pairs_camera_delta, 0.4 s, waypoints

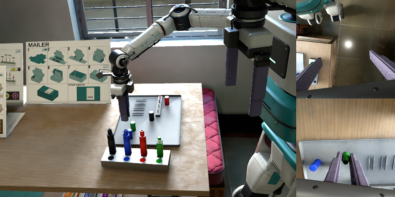R -94 74 1393, 6 86 51, 27 -50 82, 21. L 214 -9 761, 7 86 51, 16 49 -86, 128. Base. Camera 1591, -7 -86 -51

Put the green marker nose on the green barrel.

R: position x=+35 y=-26 z=-96 rotation rx=-1.2 ry=-18.6 rz=-11.0 grip=-21 | L: position x=+0 y=+0 z=+0
